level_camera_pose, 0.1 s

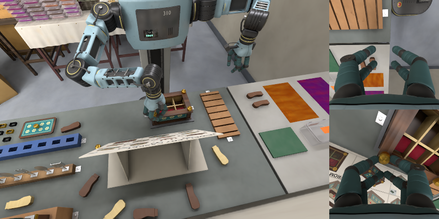R -40 595 377, 4 99 -10, 79 3 61, 20, tips 18 -17 131, 19 18 131, -19 6 127, -19 -8 128. L 344 511 612, 0 100 -1, -16 1 99, 32, tips 19 24 131, 19 -25 132, -19 -23 131, -19 24 131. Base. Camera 691, 0 82 57, 100 1 0
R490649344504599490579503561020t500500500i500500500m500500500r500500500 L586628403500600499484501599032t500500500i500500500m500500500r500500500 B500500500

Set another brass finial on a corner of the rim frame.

R488649343498599490600503505005t500508498i500487495m500498500r500501500 L586628403500600499484501599033
